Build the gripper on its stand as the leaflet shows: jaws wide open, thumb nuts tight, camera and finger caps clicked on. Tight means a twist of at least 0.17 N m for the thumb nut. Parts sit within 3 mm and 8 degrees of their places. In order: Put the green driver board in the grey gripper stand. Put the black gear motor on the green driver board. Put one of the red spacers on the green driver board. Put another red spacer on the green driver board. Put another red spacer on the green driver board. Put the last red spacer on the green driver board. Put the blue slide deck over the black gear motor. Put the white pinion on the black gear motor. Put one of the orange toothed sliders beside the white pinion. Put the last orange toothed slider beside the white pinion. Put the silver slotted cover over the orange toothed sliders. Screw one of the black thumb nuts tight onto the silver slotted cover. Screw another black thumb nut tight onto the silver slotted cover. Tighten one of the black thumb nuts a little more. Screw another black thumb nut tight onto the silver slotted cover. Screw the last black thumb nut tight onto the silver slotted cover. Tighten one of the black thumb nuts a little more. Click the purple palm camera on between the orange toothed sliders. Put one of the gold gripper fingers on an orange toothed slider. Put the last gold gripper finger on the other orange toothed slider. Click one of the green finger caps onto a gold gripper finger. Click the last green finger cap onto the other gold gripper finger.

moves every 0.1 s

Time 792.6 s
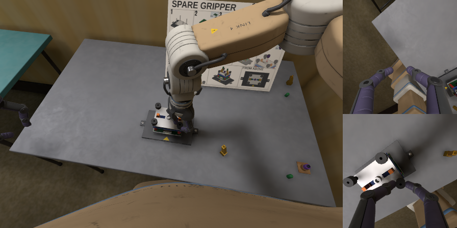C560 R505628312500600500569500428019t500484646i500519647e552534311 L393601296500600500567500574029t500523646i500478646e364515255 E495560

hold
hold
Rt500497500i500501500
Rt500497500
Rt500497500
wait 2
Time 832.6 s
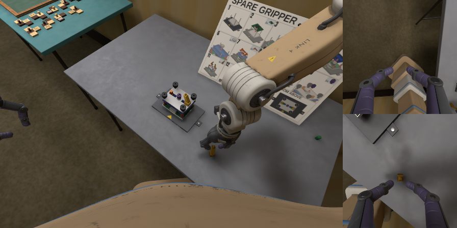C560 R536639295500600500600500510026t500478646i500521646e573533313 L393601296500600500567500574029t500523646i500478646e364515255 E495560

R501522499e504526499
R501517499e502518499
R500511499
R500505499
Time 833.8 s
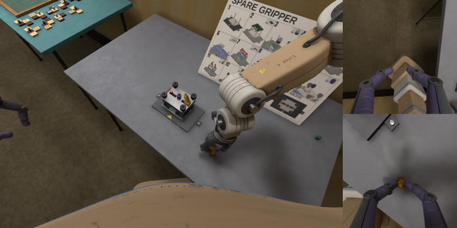C560 R536646295500600500599500511011t500488647i500515647e574541312 L393601296500600500567500574029t500523646i500478646e364515255 E495560

Rt500502499i500499499
Rt500510495i500485494
Rt500518490i500472486
Rt500524486i500464479
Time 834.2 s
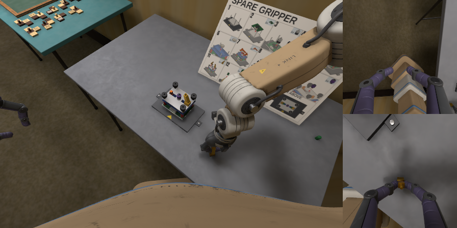C560 R536646295500600500599500511007t500490645i500514646e574541312 L393601296500600500567500574029t500523646i500478646e364515255 E495560

hold
hold
R499491502
R498486505
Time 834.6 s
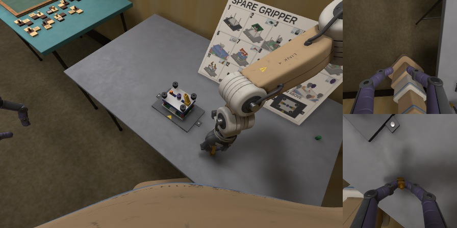C560 R535644296500600500599500511007t500491645i500514646e574540312 L393601296500600500567500574029t500523646i500478646e363515255 E495560

R496491507
R495501508
R497503506
R500501502
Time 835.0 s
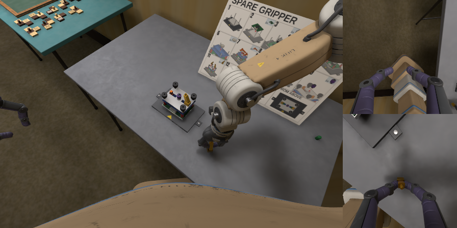C560 R534644299500600499599500511007t500491645i500514646e573539312 L393601296500600500567500574029t500523646i500478646e364515255 E495560

hold
hold
hold
hold
B503507493
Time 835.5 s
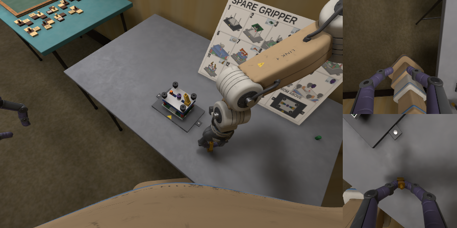C560 R534644299500600500599500511007t500491645i500514646e573539312 L393601296500600500567500574029t500523646i500478646e364515255 E495560

B507521481
B513535468
B518546457
B521552451
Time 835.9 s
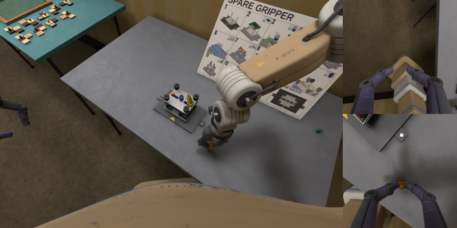C560 R533644299500600500599500511007t500491645i500514646e572539313 L392601296500600500567500574029t500523646i500478646e363515255 E495560

B522556447
B522554449
B518546457
B514537466
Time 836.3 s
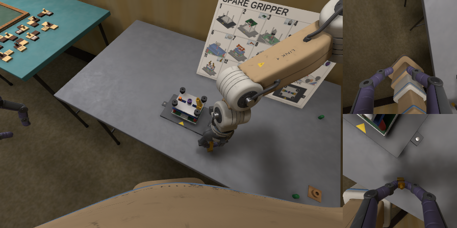C561 R534644299500600500599500511007t500491645i500514646e574539312 L393601296500600500567500574029t500523646i500478646e364514255 E495560

B508522480
hold
hold
hold
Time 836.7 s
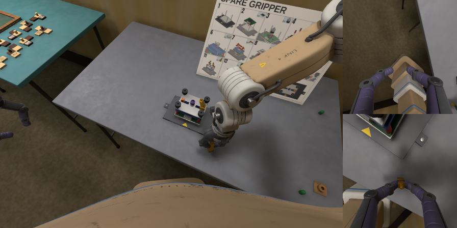C561 R535644299500600500599500511007t500491645i500514646e575539312 L394600296500600500568500574029t500523646i500478646e364514255 E495560

hold
hold
hold
hold
